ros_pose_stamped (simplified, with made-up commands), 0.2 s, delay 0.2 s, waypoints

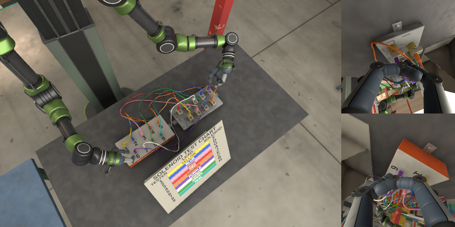R 536 8 918, 0 53 -85, -75 -56 -35, 0, tips 0 -19 145, 12 -21 98, -12 18 146. L 379 580 914, 27 -61 -74, 91 -7 40, 1, tips 0 19 145, 12 22 98, -12 -19 146. Base. Camera 806 76 1979, -33 18 -93, 46 89 1
right_pose: {position: {x: 0.5364, y: 0.0079, z: 0.9178}, orientation: {x: -0.875, y: 0.398, z: 0.112, w: 0.251}}
right_gripper: {position: 0.0002}
right_thumb: {thumb_x: 0.0000, thumb_y: -0.0189, thumb_z: 0.1452}
right_index: {index_x: 0.0115, index_y: -0.0213, index_z: 0.0976}
right_middle: {middle_x: -0.0115, middle_y: 0.0182, middle_z: 0.1462}
left_pose: {position: {x: 0.3787, y: 0.5803, z: 0.9139}, orientation: {x: 0.726, y: 0.585, z: -0.092, w: 0.348}}
left_gripper: {position: 0.0006}
left_thumb: {thumb_x: 0.0000, thumb_y: 0.0192, thumb_z: 0.1450}
left_index: {index_x: 0.0115, index_y: 0.0217, index_z: 0.0976}
left_middle: {middle_x: -0.0115, middle_y: -0.0187, middle_z: 0.1461}
base: {forward: 0.0000, left: 0.0000, turn_left: 0.000}

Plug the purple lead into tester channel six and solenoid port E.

right_pose: {position: {x: 0.4819, y: -0.0007, z: 1.0022}, orientation: {x: -0.877, y: 0.394, z: 0.120, w: 0.249}}
right_thumb: {thumb_x: 0.0000, thumb_y: -0.0188, thumb_z: 0.1453}
right_index: {index_x: 0.0115, index_y: -0.0213, index_z: 0.0983}
right_middle: {middle_x: -0.0115, middle_y: 0.0181, middle_z: 0.1461}
left_pose: {position: {x: 0.3672, y: 0.5751, z: 0.9847}, orientation: {x: 0.707, y: 0.607, z: -0.080, w: 0.354}}
left_gripper: {position: 0.0005}
left_thumb: {thumb_x: 0.0000, thumb_y: 0.0191, thumb_z: 0.1451}
left_index: {index_x: 0.0115, index_y: 0.0213, index_z: 0.0969}
left_middle: {middle_x: -0.0115, middle_y: -0.0186, middle_z: 0.1461}
base: {forward: -0.0002, left: 0.0005, turn_left: 0.000}
